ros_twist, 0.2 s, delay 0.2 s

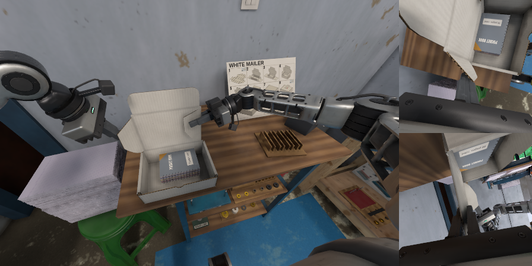R 482 -92 1007, -2 95 -30, -100 0 6, 8. L 457 135 1022, 26 -30 -92, -96 1 -28, 0. Base. Head -15 42. Camera 120 -21 1287, 72 -19 -67, -26 -97 0

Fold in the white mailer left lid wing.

right_twist: {linear: {x: 0.000, y: 0.000, z: 0.000}, angular: {x: 0.00, y: 0.00, z: 0.00}}
right_gripper: {position: 0.005}
left_twist: {linear: {x: 0.008, y: -0.155, z: -0.006}, angular: {x: 0.21, y: -0.64, z: 0.10}}
left_gripper: {position: 0.000}
cmd_vel: {linear: {x: 0.000, y: 0.000}, angular: {z: 0.00}}
head: {pan: 0.00, tilt: 0.00}
